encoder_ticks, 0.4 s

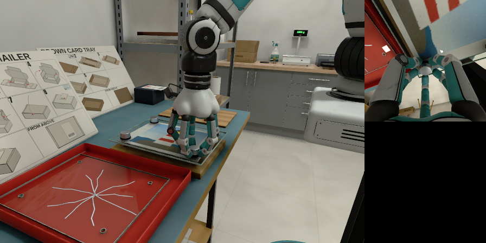R joints -44 21 117 0 41 -154, 391 323 64, 0 0 -100, -95 -31 0, 34, tips 0 -25 147, 24 -7 146, 15 20 146, -15 20 146, -24 -8 147. Torso joints 662. Base. Camera 168 779 315, 46 -82 -34, -87 -50 3
1545,2289,3384,2047,2518,296,34,0,-25,147,24,-7,146,15,20,146,-15,20,146,-24,-8,147,662,0,0,2048

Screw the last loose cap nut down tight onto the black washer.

1545,2288,3386,2047,2515,226,22,0,-19,147,18,-6,146,11,16,146,-10,14,147,-18,-5,147,662,0,0,2048
